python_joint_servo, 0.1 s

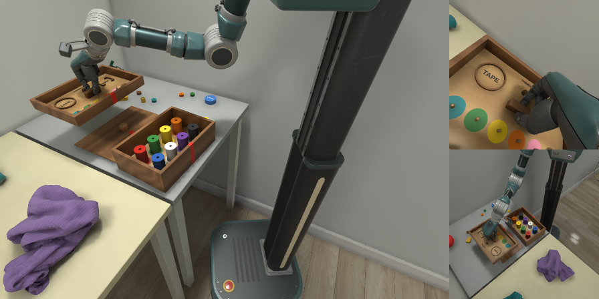R joints 12 16 -5 93 -5 -73 37, 565 -274 167, 1 0 -100, 87 -50 1, 3, tips 15 33 124, 16 58 125, 6 45 63, -10 43 56, -22 41 51. Torso joints 903. Base. Camera 199 453 550, -7 -74 -67, -100 8 3
arm.servo_j([0.211, 0.285, -0.094, 1.622, -0.079, -1.269, 0.640])
arm.gripper.move(0.003)
arm.move_thumb(0.015, 0.033, 0.124)
arm.move_index(0.016, 0.058, 0.125)
arm.move_middle(0.006, 0.045, 0.063)
arm.move_ring(-0.010, 0.043, 0.056)
arm.move_little(-0.022, 0.041, 0.051)
torso.move(0.903)
base.move(0.000, 0.000, 0.000)

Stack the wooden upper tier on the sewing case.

arm.servo_j([0.111, 0.273, -0.114, 1.768, -0.115, -1.342, 0.690])
arm.gripper.move(0.000)
arm.move_thumb(0.017, 0.047, 0.120)
arm.move_index(0.017, 0.046, 0.121)
arm.move_little(-0.021, 0.041, 0.052)
